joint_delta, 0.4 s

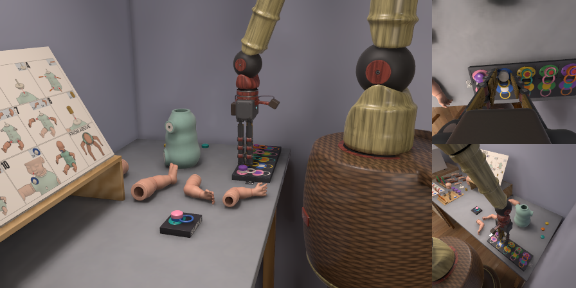R joints 37 -1 43 115 0 23 -19, 328 -225 45, -1 0 -100, -32 -95 0, 34. Torso joints 245. Base. Camera 460 936 437, -3 -96 -29, -100 4 -1

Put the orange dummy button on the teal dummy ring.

R501494496503500507500502 B500500500
